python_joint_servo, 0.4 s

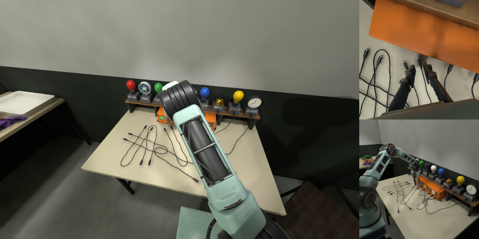R joints -43 56 -23 72 27 48 -19, 604 329 881, 14 9 -99, 55 -84 0, 26. Torso joints 371. Base. Camera 1 151 1512, 72 14 -68, 19 -98 0
arm.servo_j([-0.743, 0.974, -0.401, 1.253, 0.464, 0.834, -0.336])
arm.gripper.move(0.026)
torso.move(0.371)
base.move(0.000, 0.000, 0.000)

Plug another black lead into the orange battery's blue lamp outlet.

arm.servo_j([-0.743, 1.036, -0.410, 1.239, 0.499, 0.786, -0.344])
